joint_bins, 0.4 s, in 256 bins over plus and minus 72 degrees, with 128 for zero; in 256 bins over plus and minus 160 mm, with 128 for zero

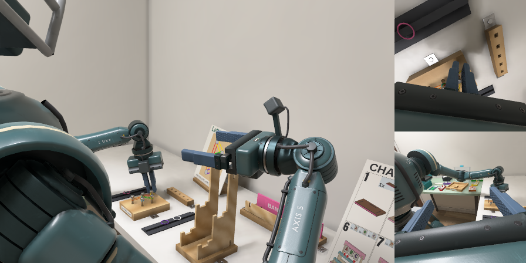R joints 41 30 -14 103 -52 88 -52, 391 -98 340, -32 95 -7, 94 32 9, 110. L joints 40 47 -32 86 -120 91 72, 526 349 48, 18 -11 -98, 78 -59 21, 8. Torso joints 377. Base. Camera -9 -586 530, 59 77 -25, 80 -60 3

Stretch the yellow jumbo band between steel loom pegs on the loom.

128 128 128 128 128 128 128 255 131 127 130 120 128 128 134 51 128 128 128 128
